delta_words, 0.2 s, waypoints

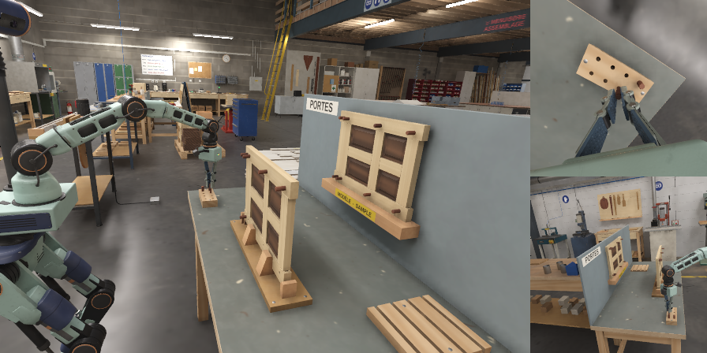R -247 480 1396, 1 100 0, -89 0 45, 12. Base. Camera 564, 1 30 95, 100 -4 0

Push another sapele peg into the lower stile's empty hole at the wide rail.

R up 17 tipaway 0 close 12 B499500500
